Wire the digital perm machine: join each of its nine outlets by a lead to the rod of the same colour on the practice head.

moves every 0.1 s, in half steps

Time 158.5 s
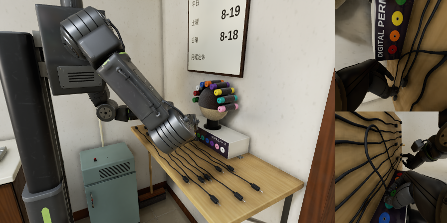C517 R534603461561573530455500590002t513529604i514549605m505538553r491536547l482535543e499549354 L508602506468573560412500453009t512476605i513446605m505463562r492466556l482467550e424564460

R504500500
R504502500
R506500501
R506500501
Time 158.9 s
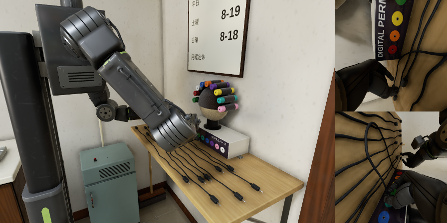C517 R536603462561573530455500590002t513529604i514549605m505538553r491536547l482535543e500549355 L508602506468573560412500453009t512476605i513446605m505463562r492466556l482467550e424564460

R506500501
R504502500
R503502499
hold
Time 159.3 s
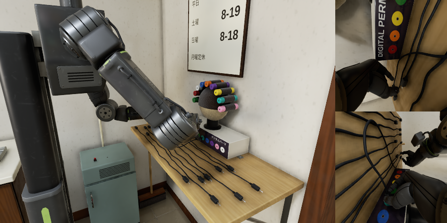C517 R537603463561573530456500590002t514528604i514549605m505538553r491536547l482535543e501548356 L508602506468573560412500453009t512476605i513446605m505463562r492466556l482467550e424564460

R499502497
hold
hold
R501502498t502518493i502484493m500500501r500500501
R505502498t504528486i505474486
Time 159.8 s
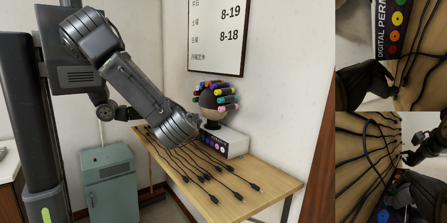C517 R537603463561573530455500590002t514529604i514549605m505538553r491536547l482535543e501548356 L508602506468573560412500453009t512476605i513446605m505463562r492466556l482467550e424564460

R509502500t504530484i505472484
R511502501t504531484i506471483r500500499
R513502500502500501500t503530484m500500499
R513502500r500501499
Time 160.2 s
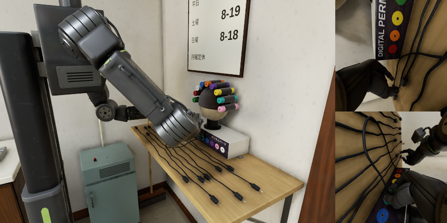C517 R539603463561573531455500589001t516530604i513549605m506538553r491536547l482535543e502547357 L507602506468573560412500453009t512476605i513446605m505463562r492466556l482467550e424564460

R513502500
R513502500500500500500
hold
hold
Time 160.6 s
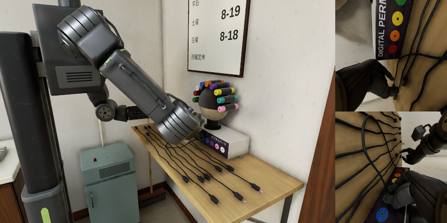C517 R539603464560574531455500589001t517530604i514549605m506538553r491536547l482535543e504545358 L507602506468573560412500453009t512476605i513446605m505463562r492466556l482467550e425564460

hold
R504502497t500523490i504477489
R497500496t499508497i501492497
R496500496t500499500i500501500
R492498494t500499500
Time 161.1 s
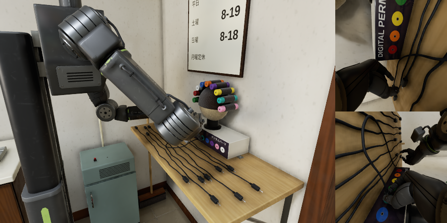C517 R539603464560574531455500589002t517529604i514550605m506538553r491536547l482535543e503546358 L508602506468573560412500453009t512476605i513446605m505463562r492466556l482467550e425564461

R478482489500508500500t500498500i500501500
R464466482500514500500t500498500i500501500
R464460469500526500500t500497500i500502500
R478464455501534498500t499497500m500500501r500499501l500500501
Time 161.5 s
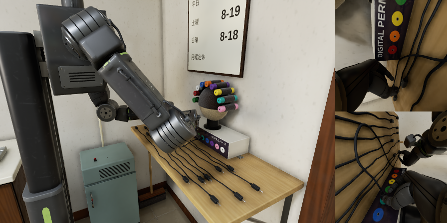C517 R535598461562574526461500592006t517527604i514552605m506538553r491536547l482535543e498550354 L508602506468573560412500453009t512476605i513446605m505463562r492466556l482467550e424564460

R497478447501542498500t497497500i499502500m500499505r500500503l500499503
R514492445501544498500m500498506r500499504
R524500443500546500500t497499501i499501500m500499506r500497504l501499505
R527504442500546500500m500500504r500498504
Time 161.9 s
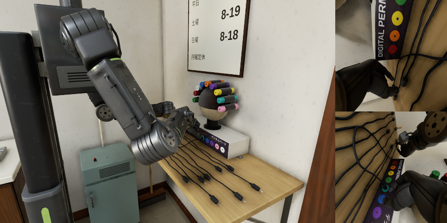C517 R537595452567573510486500599009t514524604i513554605m506536558r492535551l482534546e487557350 L508602506468573560412500453009t512476605i513446605m505463562r492466556l482467550e424564461

R525504441500546500500m500501504r500499504l500499503
R524504443501544498500t499500500m500500502
R524502443499544497500m500500502l500500501
R525502441498544499500r500500501
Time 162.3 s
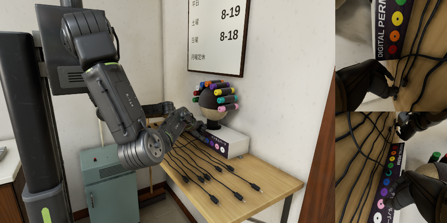C517 R541595442567573492513500599009t513523605i513555605m506536562r492534555l482533549e479561349 L508602506468573560412500453009t512476605i513446605m505463562r492466556l482467550e424564460

R526502444500546500500
R527504442500546500500
R526504444500544500500
R526504444498544499500
